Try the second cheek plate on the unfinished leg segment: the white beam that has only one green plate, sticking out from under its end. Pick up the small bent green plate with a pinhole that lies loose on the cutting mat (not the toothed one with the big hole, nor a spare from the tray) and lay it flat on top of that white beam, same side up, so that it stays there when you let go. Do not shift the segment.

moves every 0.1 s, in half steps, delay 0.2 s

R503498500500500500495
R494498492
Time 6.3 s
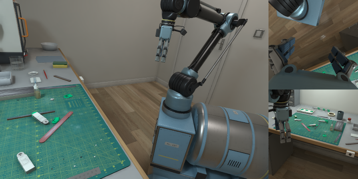C524 R539538442500600500476500403120

R479498481501504502486
R453500465501508502500
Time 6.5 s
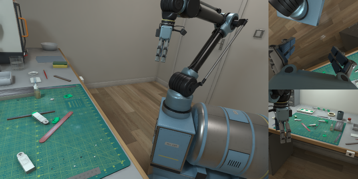C524 R539538443500600500476500403116

R431500451500512503486
R412502442501516504500
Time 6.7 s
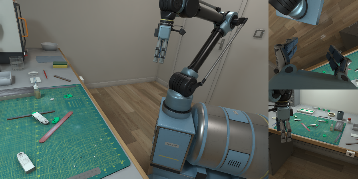C524 R536538440500600500474500403105

R403504436502520506486
R398506433502522506500
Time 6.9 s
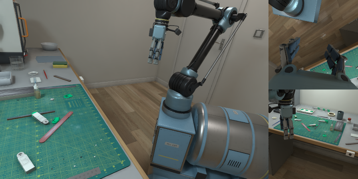C524 R528539435499600500470500405093

R397508431502526506486
R400510432503528508500
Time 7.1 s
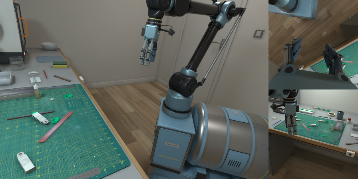C524 R518539429498600501463500407082

R401514433503530508485
R402516435503532508500
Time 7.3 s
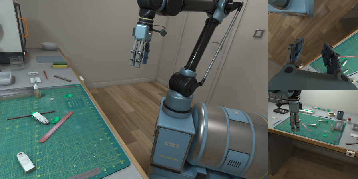C524 R507540422496600502455500411070

R401518433503534508484
R402520432506534508500
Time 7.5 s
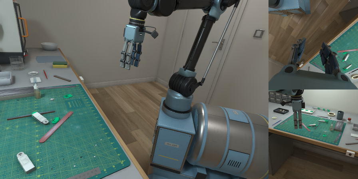C524 R497542416494600504445500416057

R404524434506534508483
R405528435506536508500
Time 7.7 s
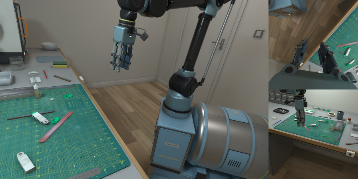C524 R487544409493600507436500423043

R405532435506536508492
R406536434506534505500
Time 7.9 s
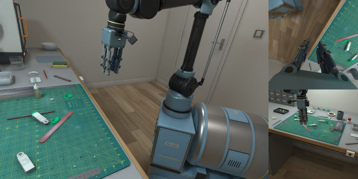C524 R477547402491599510427501432029

R409542435506534505500
R410548436506532505500
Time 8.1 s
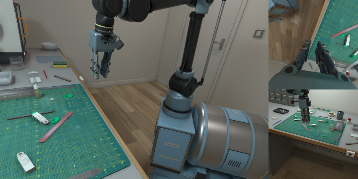C524 R467550396491599514419500442025

R413554437505528504500
R421562444502520503500
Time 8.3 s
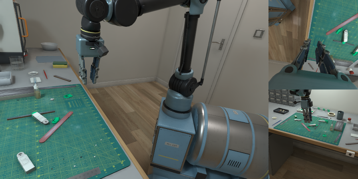C524 R458555389491598517412501452025

R430566449502514503500
R446564462
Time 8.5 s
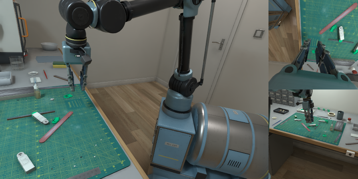C524 R449561383492598520408501460025

R460560472
R476546483
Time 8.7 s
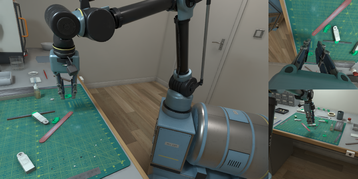C524 R442568378492597521407501464025

R486534488
R495518493
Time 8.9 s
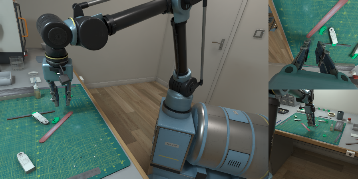C524 R438574376492597521407500464025

hold
hold
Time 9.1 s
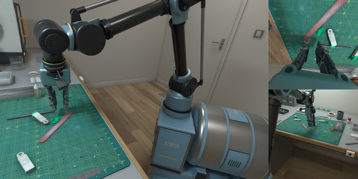C524 R437577375492597521407500464025

R503498500
hold
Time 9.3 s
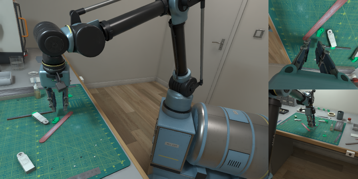C524 R437578375492597521407500464025

R500498500500502500500
R497500500
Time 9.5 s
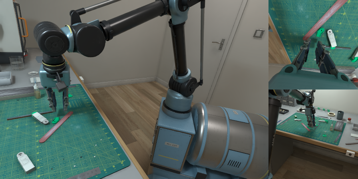C524 R437578375492597521407500464025

R494504499500504500500
R493506500500504500500
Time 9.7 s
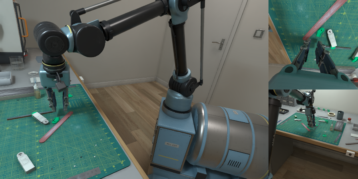C524 R437578375492597521406500465025

R493506500500504500500
R494506499
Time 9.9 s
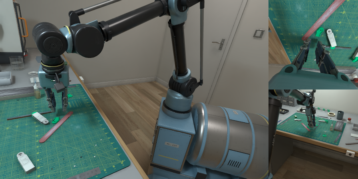C524 R436578375493597521406500466025

R496508498500502500500
R497508500
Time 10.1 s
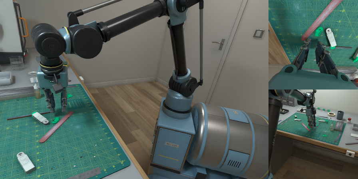C524 R435579375493597521406500467025

R500508500
R500506500
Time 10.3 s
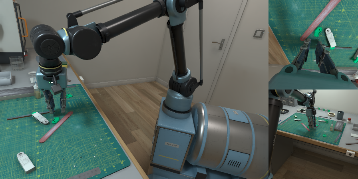C524 R434580375493597521405500468025

R502508499
R502508499
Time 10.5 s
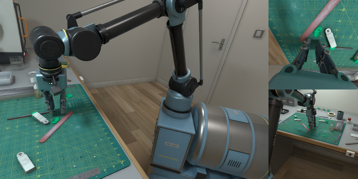C524 R434581375493597521405500468025

R503508500
R502508499
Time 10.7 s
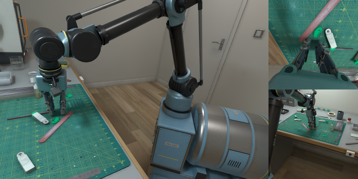C524 R434582375493597521405500468025

R502506499
R502506499
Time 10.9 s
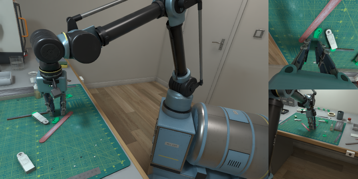C524 R434583375493597521405500468025

R502498499
hold
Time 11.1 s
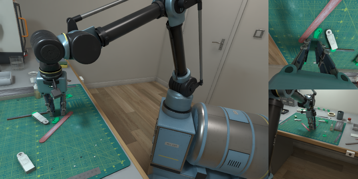C524 R434584375493597521405500468025

hold
hold
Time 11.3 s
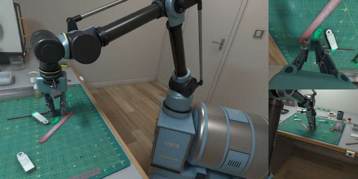C524 R434583375493597521405500468025

hold
hold
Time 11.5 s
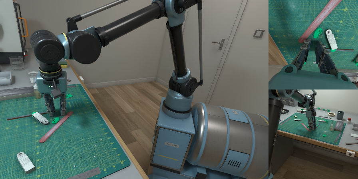C524 R434584375493597521405500468025

R502498496498502501500
R503500493494502499500
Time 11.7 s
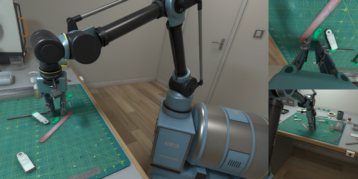C524 R434584375493597521405500468025

R505500489490500497500
R505502487488500496500
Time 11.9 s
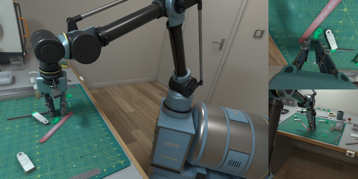C524 R434584375493598521405500468025

R507502483488500496500
R506502484488500496500
